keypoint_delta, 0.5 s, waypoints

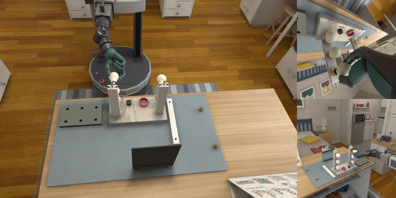R -123 736 620, 2 -10 -99, 77 64 -5, 36, tips 15 19 122, 24 70 123, 6 70 123, -8 29 64, -17 31 56. Base. Camera 973, 4 83 56, 100 -5 0

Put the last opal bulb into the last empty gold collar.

R501496480511514499488495502t502524494i498488498m500489496r500500499l500500501 B500500500
